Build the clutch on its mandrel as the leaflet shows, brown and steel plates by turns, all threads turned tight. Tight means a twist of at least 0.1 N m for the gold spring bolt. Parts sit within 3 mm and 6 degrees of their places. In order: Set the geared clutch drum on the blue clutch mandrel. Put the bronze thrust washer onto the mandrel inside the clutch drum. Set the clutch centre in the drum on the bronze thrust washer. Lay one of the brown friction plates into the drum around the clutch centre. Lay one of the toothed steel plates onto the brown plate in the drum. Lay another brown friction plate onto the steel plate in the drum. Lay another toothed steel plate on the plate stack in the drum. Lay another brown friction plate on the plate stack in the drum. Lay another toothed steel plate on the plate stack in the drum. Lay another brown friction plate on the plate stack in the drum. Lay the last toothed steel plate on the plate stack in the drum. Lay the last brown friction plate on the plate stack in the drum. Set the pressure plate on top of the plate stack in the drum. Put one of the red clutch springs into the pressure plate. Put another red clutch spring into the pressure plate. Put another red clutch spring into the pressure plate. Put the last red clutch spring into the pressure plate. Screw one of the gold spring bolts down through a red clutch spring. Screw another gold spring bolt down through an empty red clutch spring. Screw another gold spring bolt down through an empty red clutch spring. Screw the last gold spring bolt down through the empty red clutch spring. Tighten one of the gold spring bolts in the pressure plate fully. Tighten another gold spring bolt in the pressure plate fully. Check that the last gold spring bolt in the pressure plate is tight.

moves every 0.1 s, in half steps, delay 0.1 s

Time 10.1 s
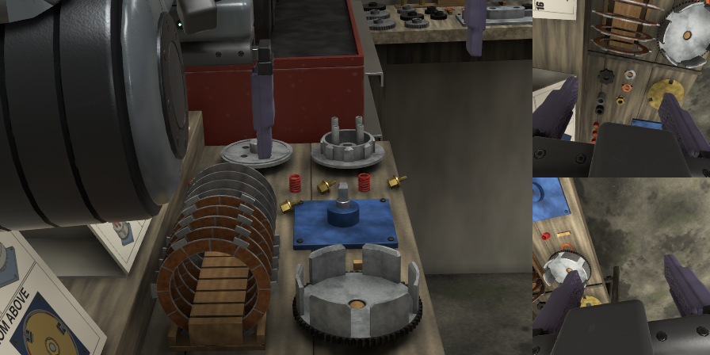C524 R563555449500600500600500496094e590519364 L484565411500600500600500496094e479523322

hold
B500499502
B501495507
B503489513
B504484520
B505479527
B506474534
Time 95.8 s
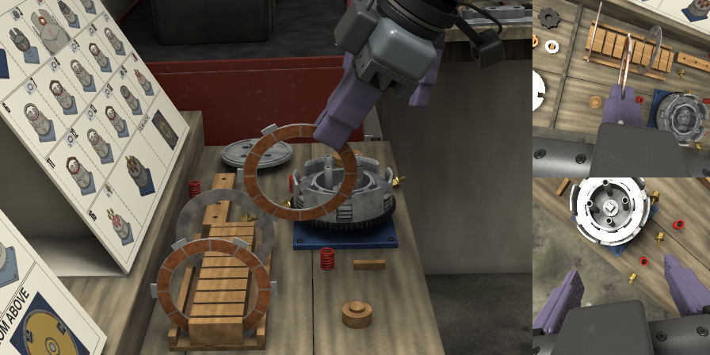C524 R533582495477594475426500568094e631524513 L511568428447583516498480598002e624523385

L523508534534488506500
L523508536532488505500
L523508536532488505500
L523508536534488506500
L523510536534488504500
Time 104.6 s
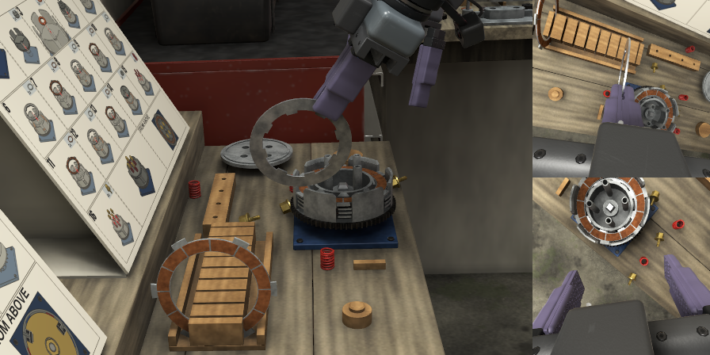C524 R533582495477594475426500568094e631524513 L512569449445582515495479598001e618525397

L522508517533486508500
L524508518533484508500
L522508517533484508500
L522506519533486508500
L522508519533486508500
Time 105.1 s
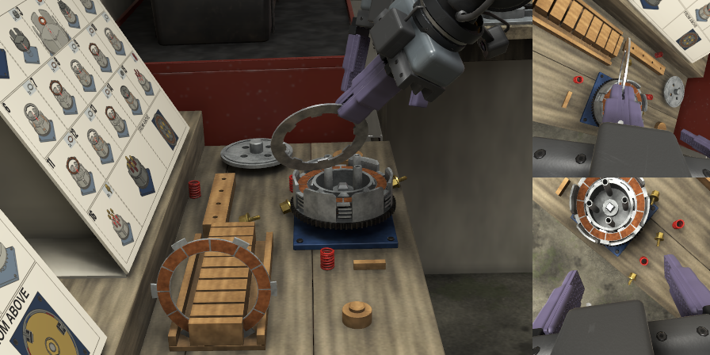C524 R533582495477594475426500568094e631524513 L518571454436571531485449585001e637522406

L520510518531486507500
L519512522531486507500
L515514525533486508500
L514518529533486508500
L512520529533486508500e507498506
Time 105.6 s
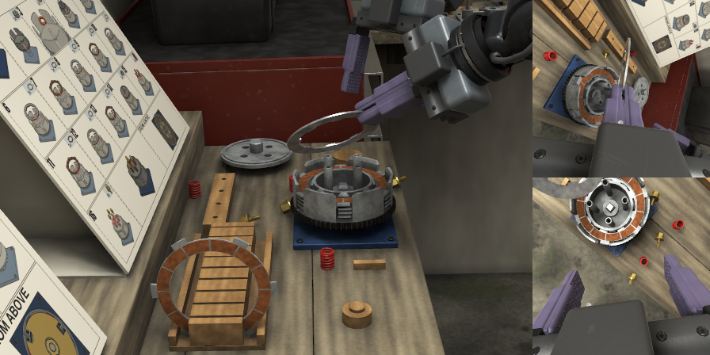C524 R533582495477594475426500568094e631524513 L523575460427554542479424562001e646518411

L512522531533486508500e496504493
L511524533531486507500e492502500
L511524533531486507500e490500514
L511524533533486508500e485504514
L509526528533486508500e477508506
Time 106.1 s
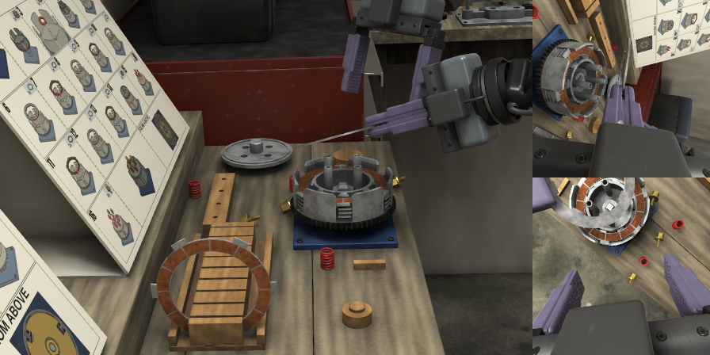C524 R533582495477594475426500568094e632524513 L527581469418535545478408532001e645518413

L506534521529486507500e466512501
L505540512526488505500e460512501
L505526506515494505500e473508500
L502508501
hold
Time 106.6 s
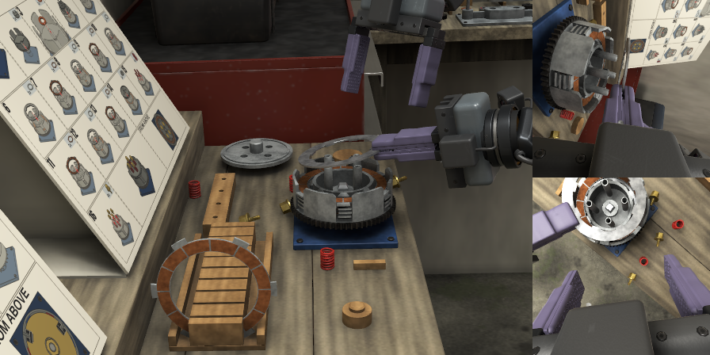C524 R533582495477594475426500568094e632524513 L528589473412521543481402509001e637520414

hold
L498510501
L498518501500498500500
L498520501
L500520500
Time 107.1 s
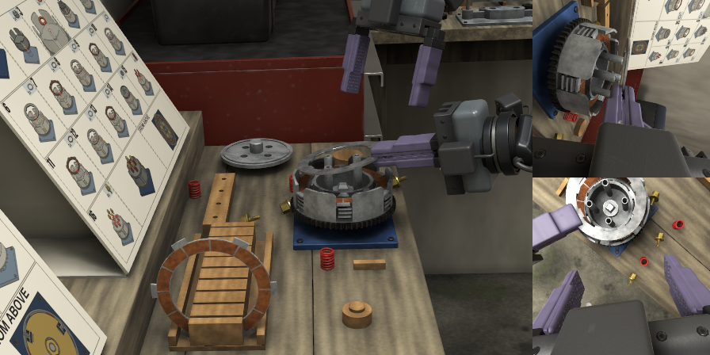C524 R533582495477594475426500568094e632524513 L528592473412521542481402509001e636521415

L501520498
L500518500500500500510
L499512502500500500507
hold
hold
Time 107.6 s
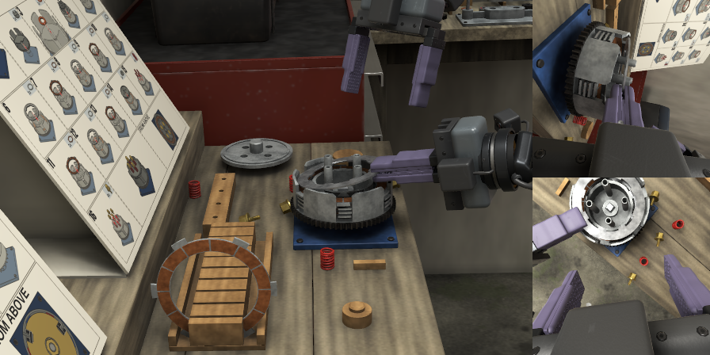C524 R533582495477594475426500568094e632524513 L528596473411521542481402509001e631522415

hold
hold
L505498497
L519496491
L532494484
L524494488
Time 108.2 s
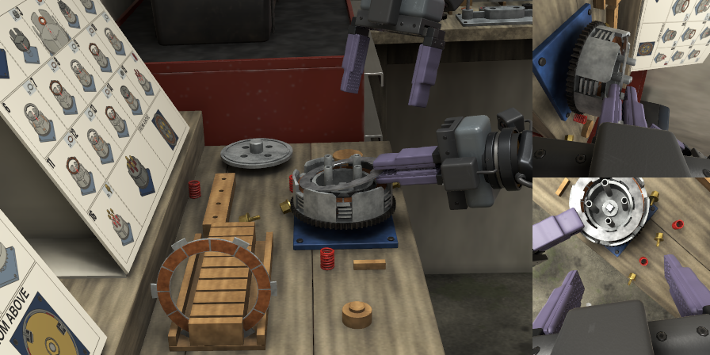C524 R533582495477594475426500568094e631524513 L529596473412521542481402509006e634521415

hold
hold
L500500500
hold
hold
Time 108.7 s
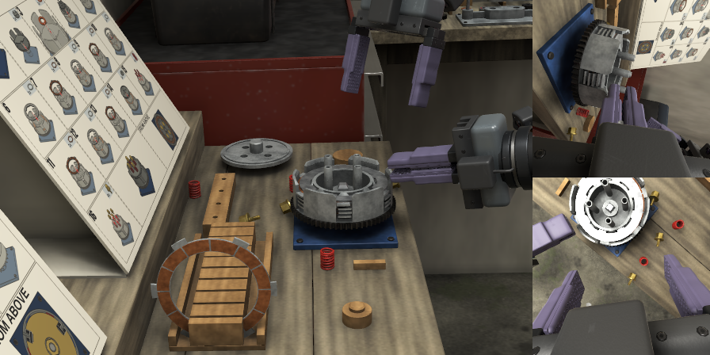C524 R533582495477594475426500568094e631524513 L533595471412521542481402509006e637521413

L486498483486504498500
L474494467472508496500
L468492459466508494500
L470492460466508494503
L471490462466510494500
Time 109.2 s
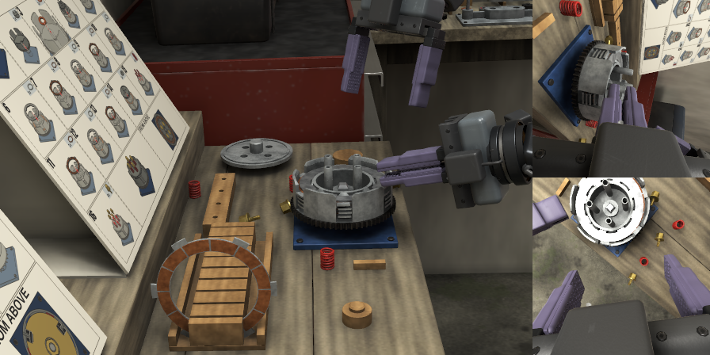C524 R533582495477594475426500568094e632524513 L528594465414530541479406526006e638521409

L472490460466510494500
L470492460466508494500
L470492462467508492500
L470490460467510492500
L469490457467510492500
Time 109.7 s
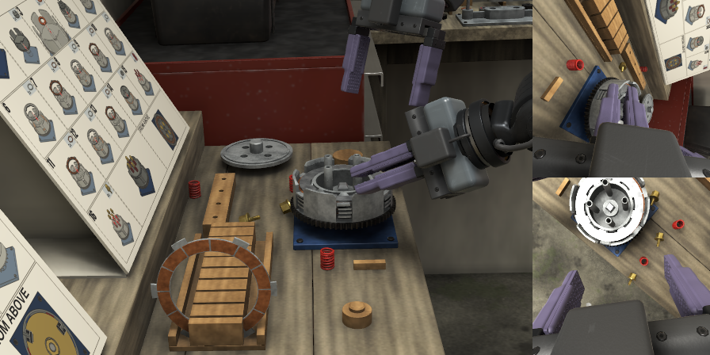C524 R533582495477594475426500568094e632524513 L520592454420548536478421557009e637522402

L469492457467510492500
L468492459467512492500
L469490456469512491505
L469490456469512491503e463506468
L469490457467512490500e459504469
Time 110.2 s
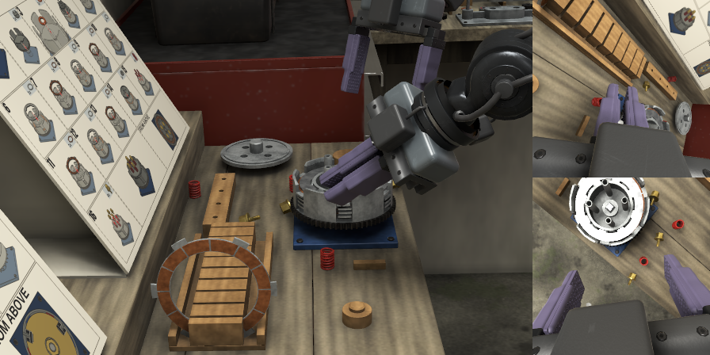C524 R533582495477594475426500568094e632524513 L512589442428564526480444581009e630523395

L469490456470512489500
L469490456470514489500
L469490456470514489500
L467490455472514488500
L467490455472516488500
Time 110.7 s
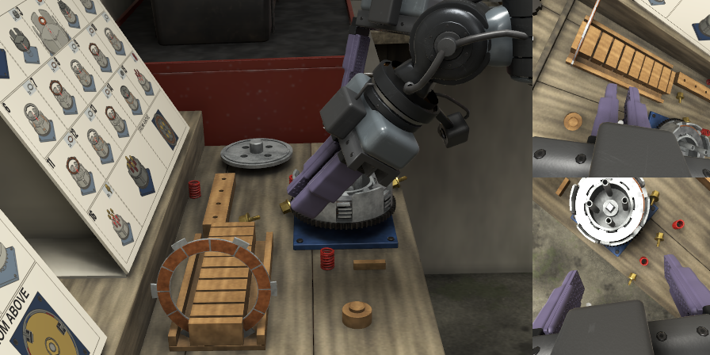C524 R533582495477594475426500568094e632524513 L503586430438577514487473595012e619524387

L469490456474518488500
L469492457476518489500
L470500462480514490503
L471508473484512491500
L483508487
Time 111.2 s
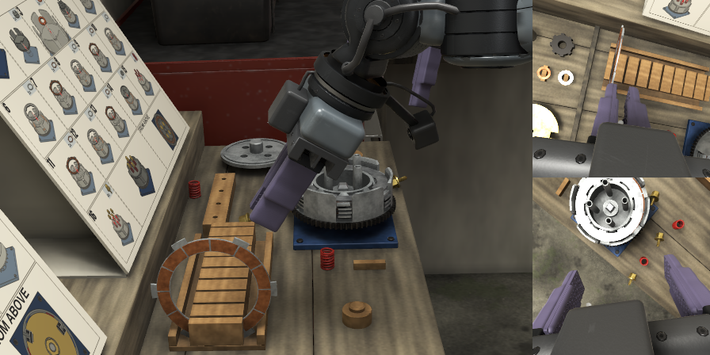C524 R533582495477594475426500568094e632524513 L494584418448585504501496600012e606522381

L495502496499502498500
hold
hold
hold
hold
L494512500
